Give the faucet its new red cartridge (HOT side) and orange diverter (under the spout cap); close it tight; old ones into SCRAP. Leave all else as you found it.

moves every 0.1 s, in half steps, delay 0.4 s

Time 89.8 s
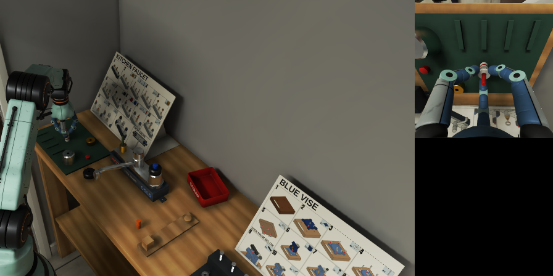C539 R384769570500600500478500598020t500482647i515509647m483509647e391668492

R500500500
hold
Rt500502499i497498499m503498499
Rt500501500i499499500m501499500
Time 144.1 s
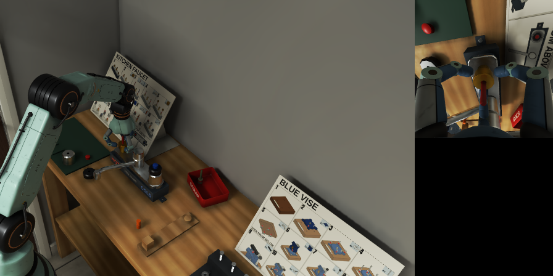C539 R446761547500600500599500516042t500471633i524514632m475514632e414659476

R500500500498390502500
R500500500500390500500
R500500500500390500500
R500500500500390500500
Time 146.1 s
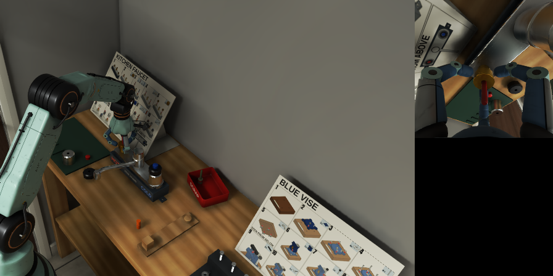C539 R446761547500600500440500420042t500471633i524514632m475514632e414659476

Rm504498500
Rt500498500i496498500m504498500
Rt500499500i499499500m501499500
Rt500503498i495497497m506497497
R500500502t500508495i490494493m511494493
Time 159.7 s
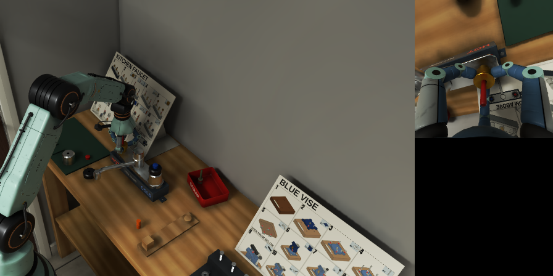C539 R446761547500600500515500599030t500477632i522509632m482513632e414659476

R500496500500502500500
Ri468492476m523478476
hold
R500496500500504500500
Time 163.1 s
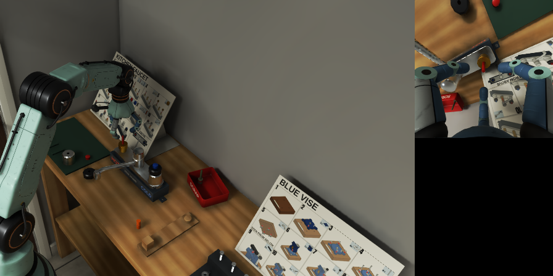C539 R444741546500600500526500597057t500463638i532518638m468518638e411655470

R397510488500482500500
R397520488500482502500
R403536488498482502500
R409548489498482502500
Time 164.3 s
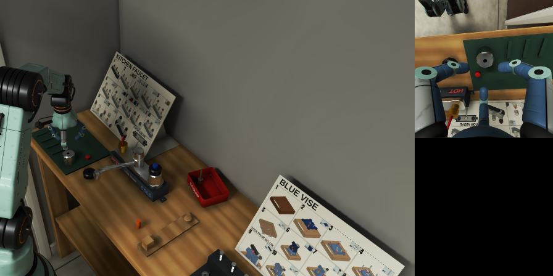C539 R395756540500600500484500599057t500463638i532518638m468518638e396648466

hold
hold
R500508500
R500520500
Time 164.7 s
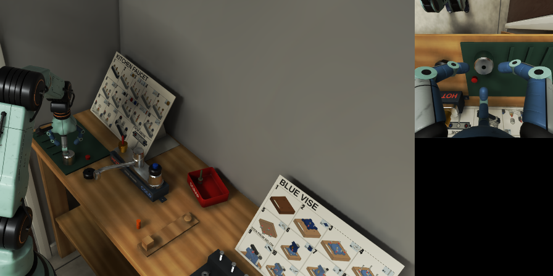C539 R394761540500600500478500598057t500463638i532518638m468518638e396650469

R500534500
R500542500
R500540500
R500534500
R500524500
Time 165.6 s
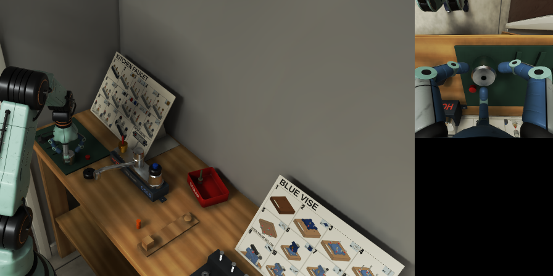C539 R394772540500600500478500598057t500463638i532518638m468518638e396653474

Rt500505496i495498495m505497495
Rt500505495
hold
Ri496498499m504498499
Rt500501499m505498499
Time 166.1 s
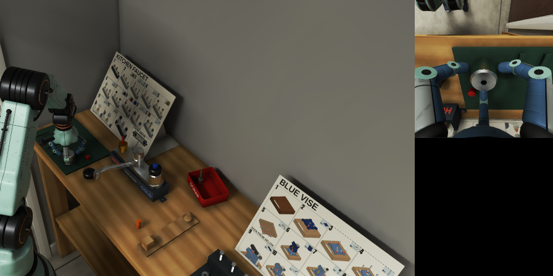C539 R394774540500600500478500598057t500463638i532518638m468518638e396654475

Ri495497500m505498500
Rt500501500i500500499m500500499
Rt500501501i496498497m504498498
Rt500504500i492496496m507496496
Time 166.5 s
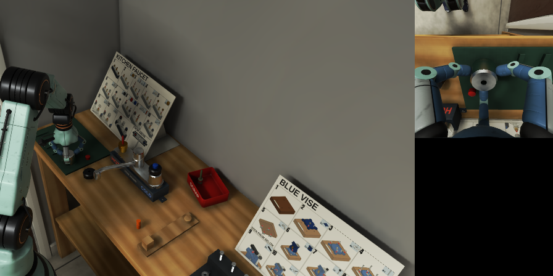C539 R394774540500600500478500598047t500468633i527516633m473515633e396654475

Rt500506499i489494495m510494495
Rt500506498
R500498500i491495496
R500488500m509496496
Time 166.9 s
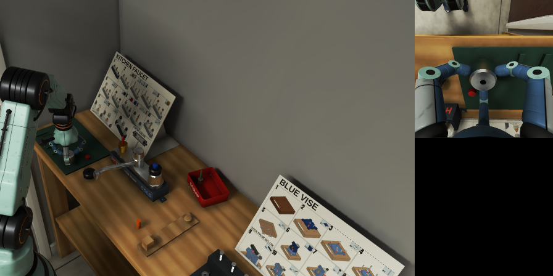C539 R394774540500600500478500598045t500468633i526515633m474514633e396654475

R500470500
R504450500t500506497
R512430501
R524416503
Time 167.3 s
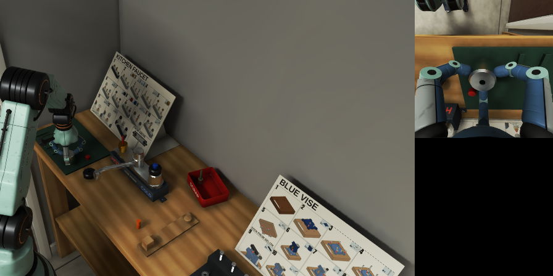C539 R394774540500600500478500598042t500469634i524514632m475513632e396654475

R538410504
R554410507
R569418510
R581432511500500498500
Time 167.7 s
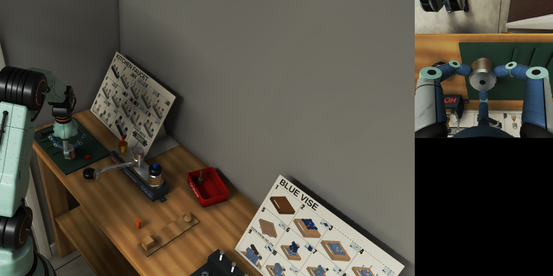C539 R395763541500600500478500598042t500469634i524514632m475513632e396651469

R591444513
R597460512
R601472512
R599486512
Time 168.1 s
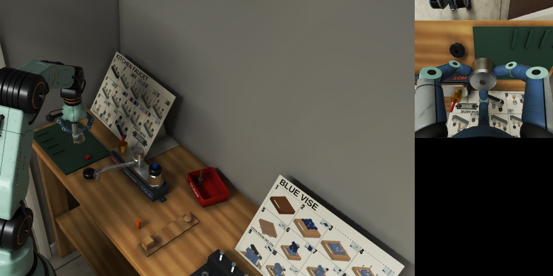C539 R406744542499600500478500598042t500469633i524514632m475513632e399647462

R587502509
R571514508t500507497i492495496
R552522507
R532524504
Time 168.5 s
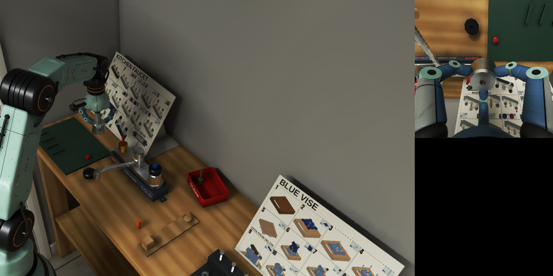C539 R427734544500600500478500598042t500469633i524514632m475513632e404649464

R514522501
R504514502500500500500
R500506500
hold
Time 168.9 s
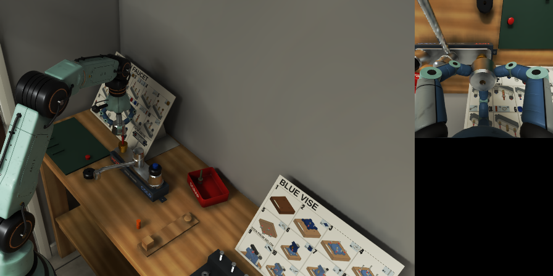C539 R444737546500600500478500598042t500469633i524514632m476514632e410653469

R500500500
hold
R500504502i493495497m508495497
R500510502
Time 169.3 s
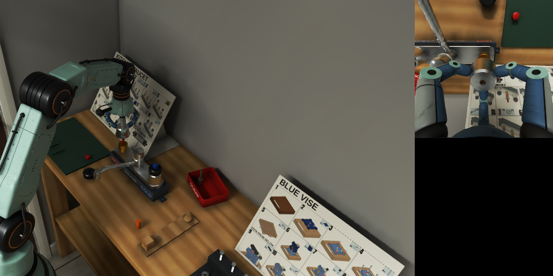C539 R446740547500600500478500598042t500469633i524514632m476514632e411655470

R498524502
R498540502
R500550502
R500558500
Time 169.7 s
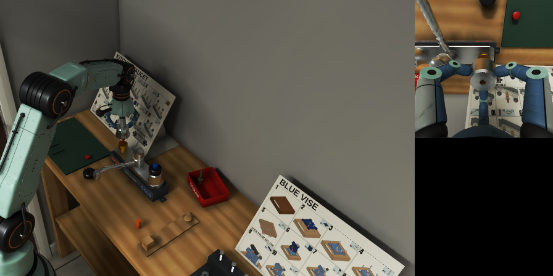C539 R446741547500600500478500598042t500469633i525514632m476513632e411655470

R500556500
R500548498
R500536500
R500524500
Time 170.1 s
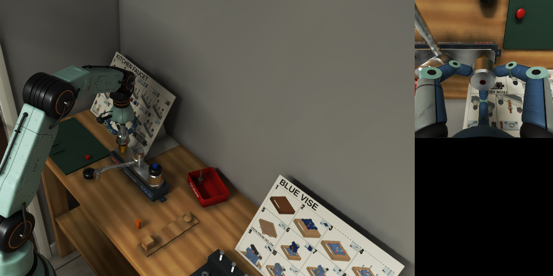C539 R445750547500600500478500598042t500469633i525514633m476513633e412656473

R500512500
hold
hold
R500502500t500504498i496497498m504497498
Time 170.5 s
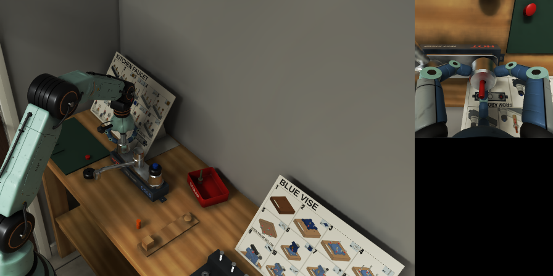C539 R445760547500600500478500598042t500469633i525514633m476513633e414659476

Rt500500501i499500500m501500500
Rt500498503i502501500m498501500
Rt500496506i504502501m496502501
Rt500495506i507504505m493504505
Rt500495504i506504506
Rt500499500i503502504
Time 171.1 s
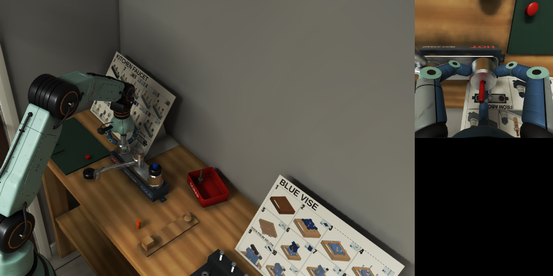C539 R445761547500600500478500598045t500468634i526515633m475514633e414659476

Rt500501498m499501501
Rt500501498
hold
R500494500
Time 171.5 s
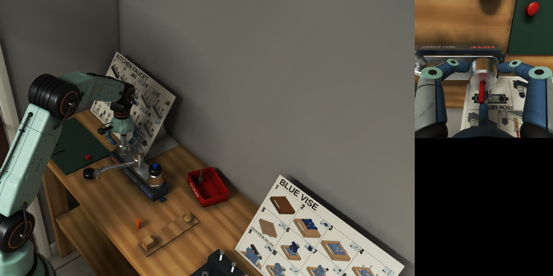C539 R445761547500600500478500598058t500463640i532518638m469518637e414659476

R500484500
R500468500
R500450500
R500438500
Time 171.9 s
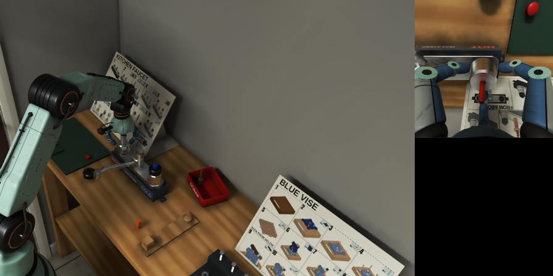C539 R445761547500600500478500598057t500464638i532518638m468518638e414659476

R500434500
R496442494
R487454489
R471470476
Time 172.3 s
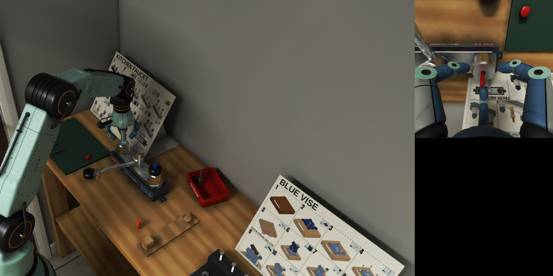C539 R445752547500600500478500598057t500464638i532518638m468518638e413657474

R454482463
R441498451
R431516442
R428536440
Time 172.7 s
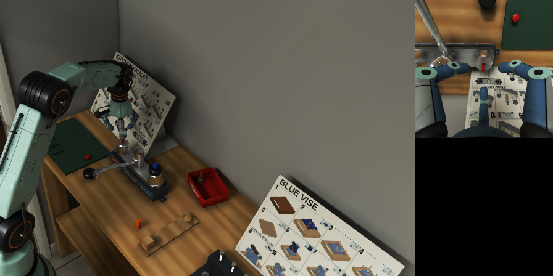C539 R443741545500600500478500598057t500464638i532518638m468518638e411654470

R433554442
R445566453
R460574466
R473572478
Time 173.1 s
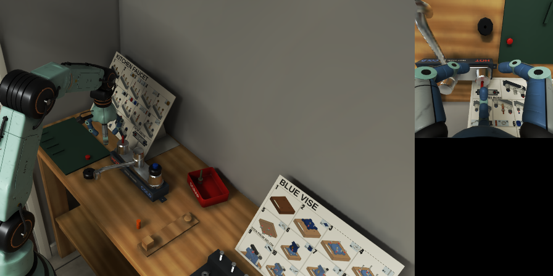C539 R430742534500600500478500598057t500464638i532518638m468518638e404647459

R485562487
R494548494
R498532498
R500520498
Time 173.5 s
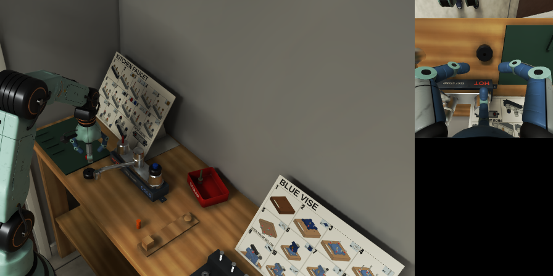C539 R419757525500600500478500598057t500464638i532518638m468518638e401645455

hold
R500500500
hold
hold
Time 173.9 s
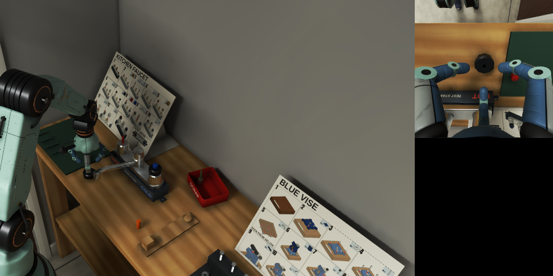C539 R417766524500600500478500598057t500464638i532518638m468518638e402647459

R498510500
R498520500
R498532502
R500540502
R500540500
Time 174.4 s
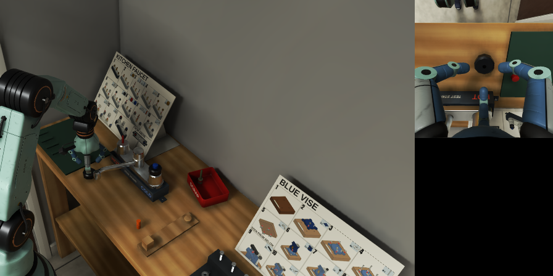C539 R417767524500600500478500598057t500464638i532518638m468518638e403647460

R500534500
R500524500
R500514500
R500506500
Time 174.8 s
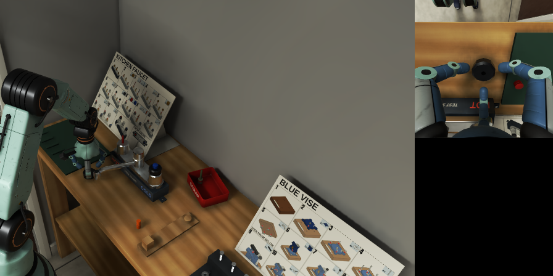C539 R417774524500600500478500598057t500464638i532518638m468518638e404649464

hold
hold
hold
hold
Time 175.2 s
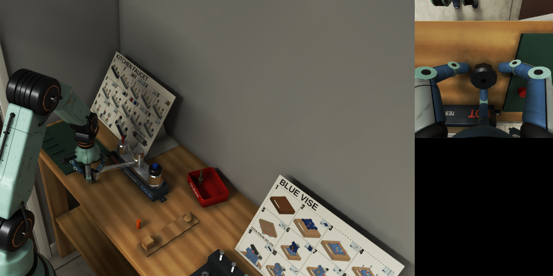C539 R417779524500600500478500598057t500464638i532518638m468518638e405651467

hold
R500502500
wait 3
Rt500504496i496498494m505498495
Rt500505495
Ri496498496m504498496
Ri496498499m504498499
Ri496498499m503498499
